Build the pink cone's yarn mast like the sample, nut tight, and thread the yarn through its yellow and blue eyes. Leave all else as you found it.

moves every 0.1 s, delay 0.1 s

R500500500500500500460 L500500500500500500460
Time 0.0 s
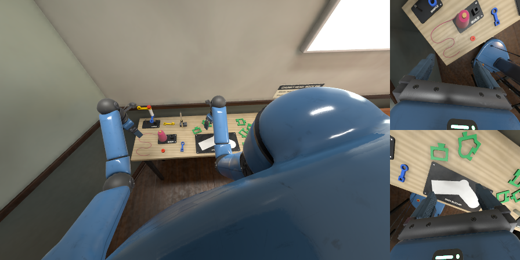C556 R531680382497599513577494563094e538649299 L416657353507599515576505435094e433628272

R499500500501495499460 L502503500502500498460
R496500501502488498460 L505507500505500496460
R492500502504478497500 L508515499508501492500
R489500503506469496467 L511522500512501488500
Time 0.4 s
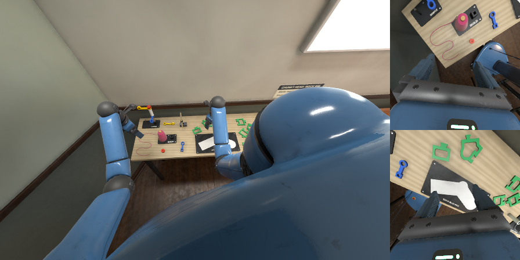C556 R529680382497599515568491573073e538649298 L417659353511597520576505435087e433629270

R488501503507463494500 L514526500515501485467
R487502503508460492500 L516527499517501484500
R486502504508459491500 L516526499517501483500
R486501504508459490500 L516526499517501483500
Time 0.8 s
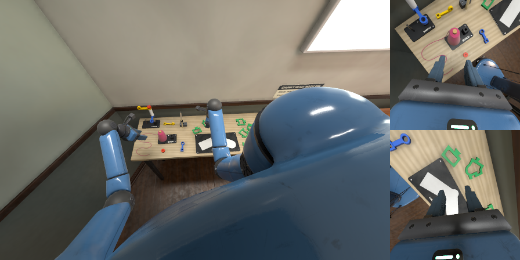C556 R524681384496597524517477596047e537650296 L424671353532585541576503435047e433638258

R487501504508459489500 L515526500517501484500
R487501504508460488500 L515526499517500484500
R486501504508460487500 L514523499516500485500
R486501504508460486500 L511520498514501487500
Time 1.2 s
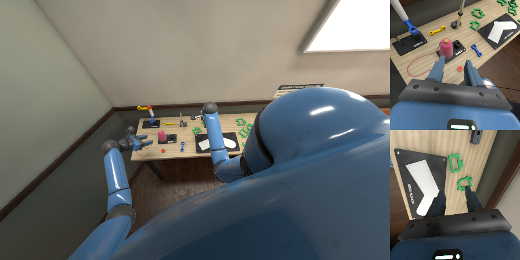C556 R518681386495594533454469583047e536651292 L430683353551562559575500434047e434645247

R487502504508461486500 L508515499511501490500
R487502504508462485500 L506512499508500493500
R487501504508462484500 L504507499505500495500
R486501505509462483500 L503504499
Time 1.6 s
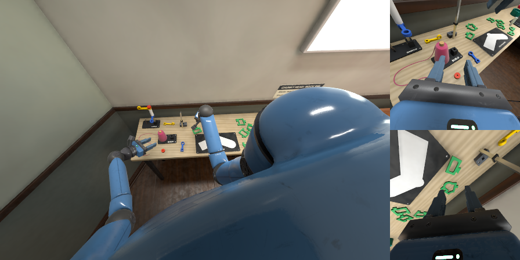C556 R512682387494591541410478537047e535651290 L434689352559544567575500434047e434646243

R486501504509462482500 L501501500501500499500
R487501503509462481500
R487501504509463480500
R486501504509464479500
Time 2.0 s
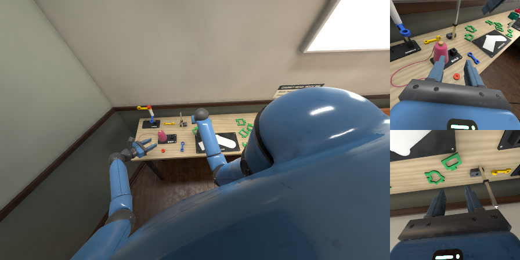C556 R506683389493587549402504479047e535652287 L434690352560542568575500434047e434646243

R486500504509465478500
R487501504509465478500
R487501504509465477500
R487501504509466476500
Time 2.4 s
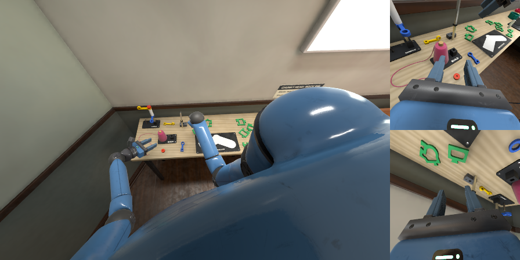C556 R500683391493582557434539436047e534652286 L434690352560542568575500434047e434646243

R486500504509467475500
R487500504509467475500
R486501503510468474500
R487501503510469473500
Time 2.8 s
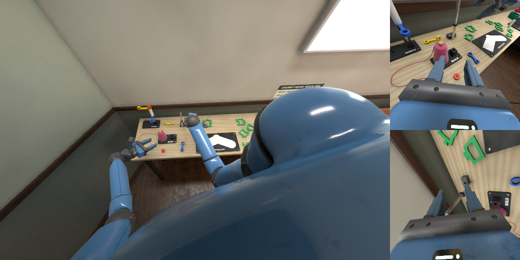C556 R494683393492576564491564423047e533652285 L434690352560542568575500434047e434646243

R487501503509469472500
R487501504509470471500
R486500504510471471500
R486500504510471471500
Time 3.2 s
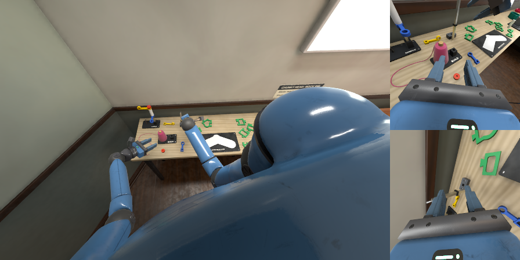C556 R488684395492570571553564444047e532652284 L434690352560542568575500434047e434646243

R487500503509472470500
R487501503509473469500
R487500503510475470500
R488500503509477473500
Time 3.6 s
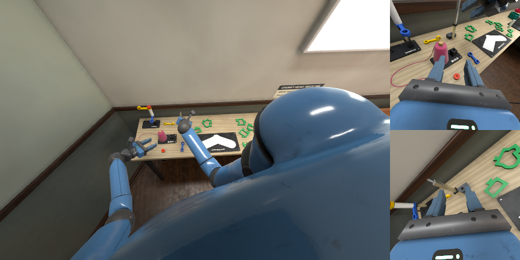C556 R482684396491563577592534483047e531652284 L434690352560542568575500434047e434646243

R491500503507482478500
R494500502505488484500
R496500501503492489500
R498500500502495494500
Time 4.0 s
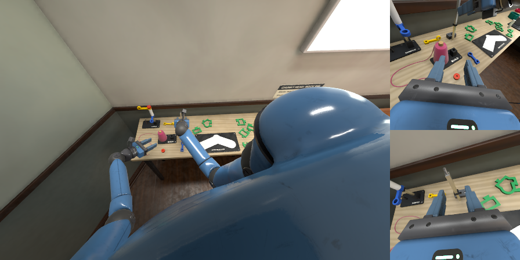C556 R478685397491558581600504508047e530652285 L434690352560542568575500434047e434646243

R499500500501498497500
hold
hold
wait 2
R499503504500498500500
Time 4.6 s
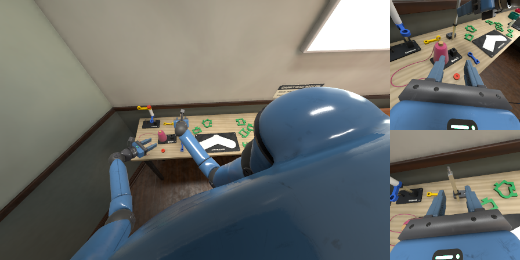C556 R477685398491557581599500512047e530652285 L434690352560542568575500434047e434646243

R498507508500497501500
R498511513500496501500
R497513516500496500500
R497513515
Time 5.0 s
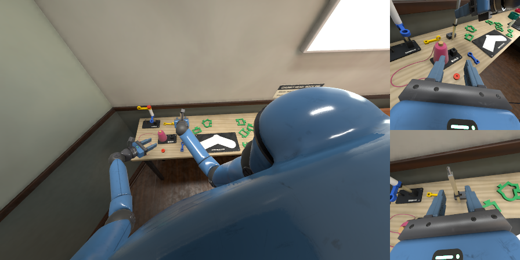C556 R477688401487557581599501516047e529651287 L434690352560542568575500434047e434646243

R498510511500499500500
R499506507
R499504504
R500501502
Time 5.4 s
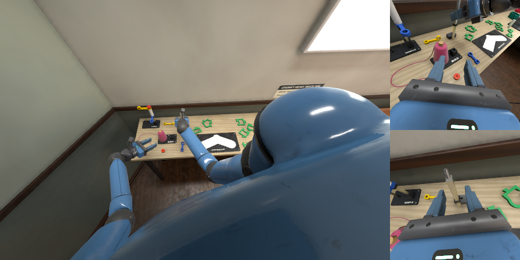C556 R476692406485557581598500518047e527650291 L434690352560542568575500434047e434646243

R500500501
R500500500
R500500500500500500460
R500500500500500500460
R500499500500500500460
hold
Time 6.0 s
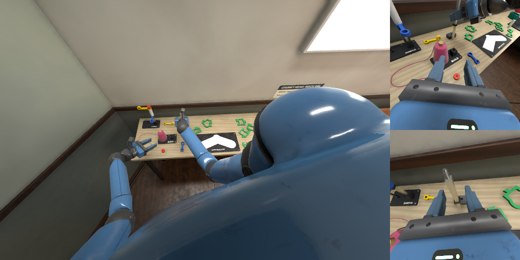C556 R476693407485557581598500518047e527650292 L434690352560542568575500434047e434646243

R500499499500500500460
R500500499500500500469
hold
hold
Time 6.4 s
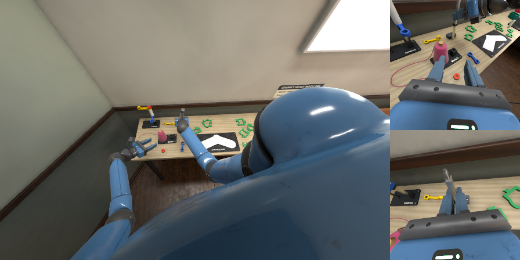C556 R476693407485557581598500518010e527650292 L434690352560542568575500434047e434646243

hold
hold
R500493500
R500484500
R499475498
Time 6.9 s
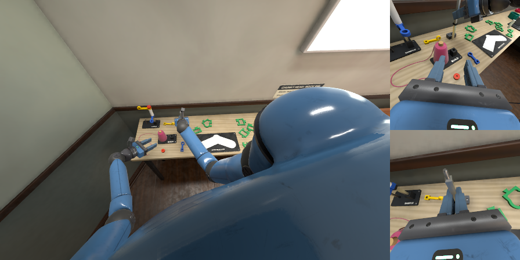C556 R476691407485557581598500518009e527650292 L434690352560542568575500434047e434646243

R497471494
R489477484500502500500
R481487473500504500500
R475495465500505500500
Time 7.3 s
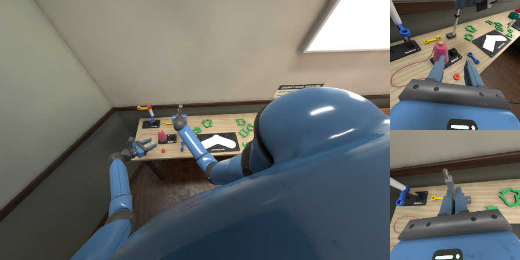C556 R472681402487557581599501516009e527650290 L434690352560542568575500434047e434646243

R472498462500505500500
R475498466500504500500
R481499473500504500500
R487500481
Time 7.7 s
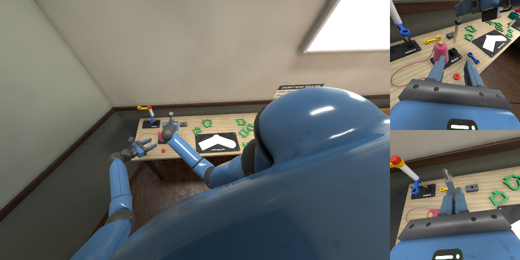C556 R461679387493557582600500509009e525651285 L434690352560542568575500434047e434646243

R491499487500501500500
R495500492500501500500
R497500496
hold
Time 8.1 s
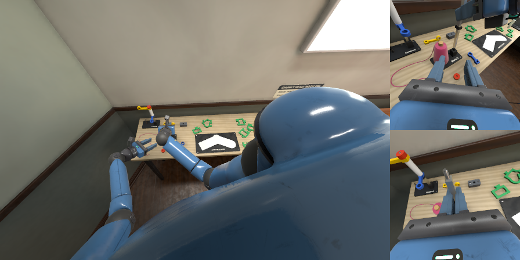C556 R458679381495557582600500506009e524651284 L434690352560542568575500434047e434646243

hold
hold
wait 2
R500504499
R499509499
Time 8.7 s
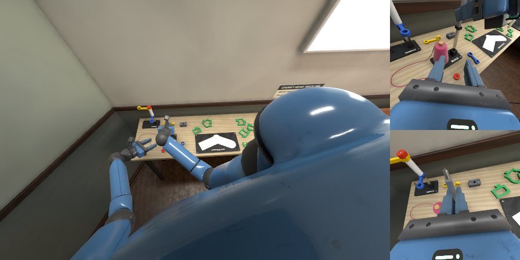C556 R457680381495557582600500506009e523651284 L434690352560542568575500434047e434646243

R499510499
R499508499
R500507500
R500506500
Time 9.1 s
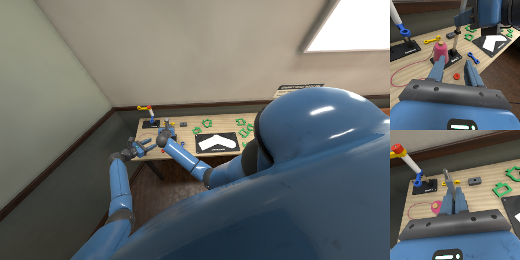C556 R457684381495557582600500506009e523651284 L434690352560542568575500434047e434646243

R500503500
hold
hold
hold
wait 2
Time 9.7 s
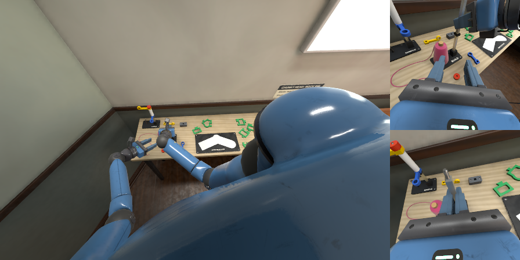C556 R457685381495557582600500506009e523651284 L434690352560542568575500434047e434646243

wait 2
R500503499
R500508499
R500512500
R499514500
R499510500
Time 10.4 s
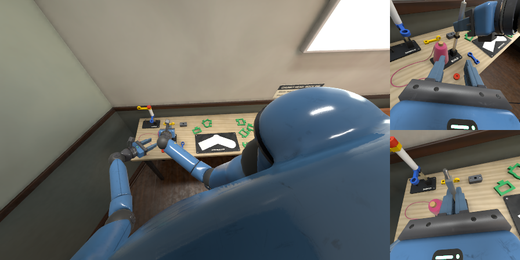C556 R457688381495557582600500506009e523651284 L434690352560542568575500434047e434646243

R500506499
hold
hold
R500502500499500500538
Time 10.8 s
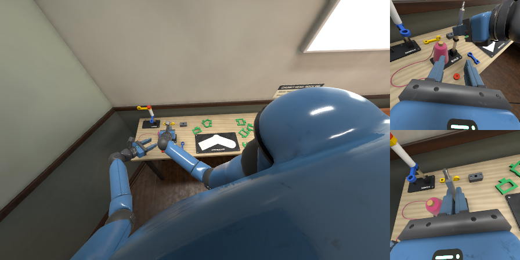C556 R457691381495557582600500506009e523651284 L434690352560542568575500434047e434646243

hold
hold
hold
R500499500
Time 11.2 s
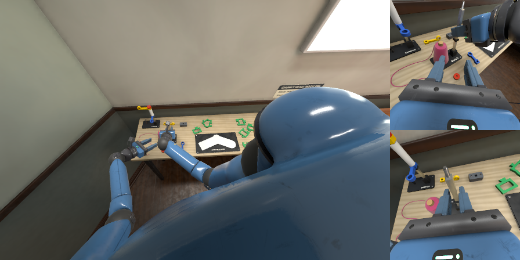C556 R457692381495557582600500506029e523651284 L434690352560542568575500434047e434646243

hold
hold
hold
R500495494
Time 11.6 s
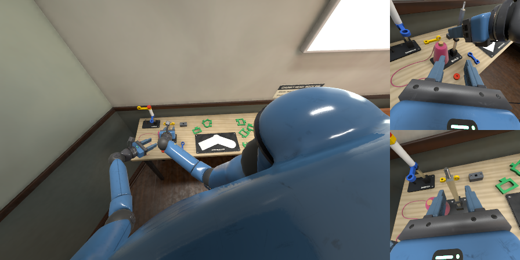C556 R457692381495557582600500506047e523651284 L434690352560542568575500434047e434646243

R501490487
R502486479
R502483474500501501500
R504486475496505507500
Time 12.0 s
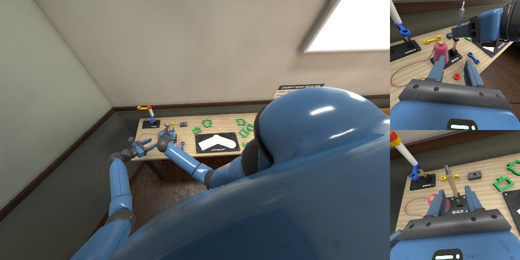C556 R457688375495557582600500506047e526652281 L434690352560542568575500434047e434646243

R505491479492511514487
R506501487488517520500
R507510496485522524500
R508514500484525525500
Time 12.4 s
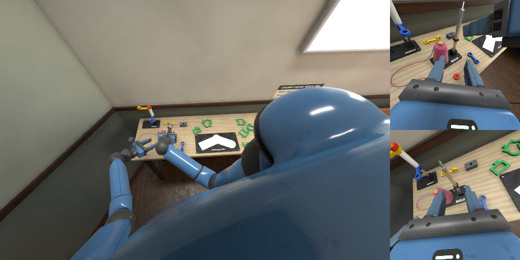C556 R459684367495565576598519490047e529652279 L434689352560542568575500434047e434646244

R508513500484526524500
R508512499484527522500
R508512498484528521500
R508513498484530519500
